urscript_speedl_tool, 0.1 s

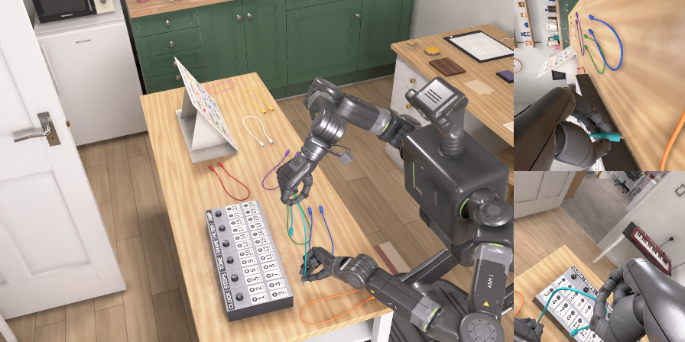R 43 893 957, -3 100 -2, -88 -3 -48, 0, tips 18 41 106, 20 49 106, 7 45 63, -10 43 56, -22 42 51. L 67 1156 935, -74 67 3, -1 4 -100, 3, tips 14 -35 124, 25 -55 126, 6 -52 124, -10 -41 58, -22 -41 52. Base. Camera 1213, -4 63 78, 100 6 0

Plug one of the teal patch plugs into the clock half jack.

speedl(in_tool([0.039, 0.095, -0.140, -0.50, 0.04, 0.01]), a=5) # right
rq_move(255) # right
set_thumb([0.000, 0.000, 0.000]) # right
set_index([0.000, 0.000, 0.000]) # right
set_middle([0.000, 0.000, 0.000]) # right
set_ring([0.000, 0.000, 0.000]) # right
set_little([0.000, 0.000, 0.000]) # right
speedl(in_tool([-0.129, 0.056, -0.106, 0.01, 0.22, -0.42]), a=5) # left
rq_move(255) # left
set_thumb([0.000, 0.000, 0.000]) # left
set_index([0.000, 0.000, 0.000]) # left
set_middle([0.000, 0.000, 0.000]) # left
set_ring([0.000, 0.000, 0.000]) # left
set_little([0.000, 0.000, 0.000]) # left
set_base([0.000, 0.000, 0.00])
